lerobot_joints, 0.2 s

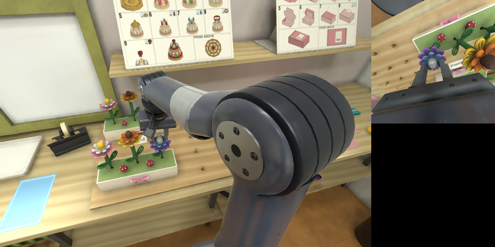R joints -17 15 88 -2 67 21, 467 116 188, 17 2 -99, 7 100 3, 34. Torso joints 360. Base. Head -14 41. Camera 22 133 634, 73 -18 -66, -24 -97 0
{"j1.pos": -16.7, "j2.pos": 14.9, "j3.pos": 88.3, "j4.pos": -1.8, "j5.pos": 67.0, "j6.pos": 21.3, "grip.pos": 31, "t1.pos": 360.3, "forward.pos": 0.0, "left.pos": 0.0, "turn_left.pos": 0.0, "pan.pos": -14.1, "tilt.pos": 41.2}

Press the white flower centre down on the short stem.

{"j1.pos": -16.8, "j2.pos": 13.5, "j3.pos": 86.3, "j4.pos": -1.8, "j5.pos": 70.4, "j6.pos": 21.2, "grip.pos": 31, "t1.pos": 360.3, "forward.pos": -0.1, "left.pos": 0.1, "turn_left.pos": 0.0, "pan.pos": -14.1, "tilt.pos": 41.2}
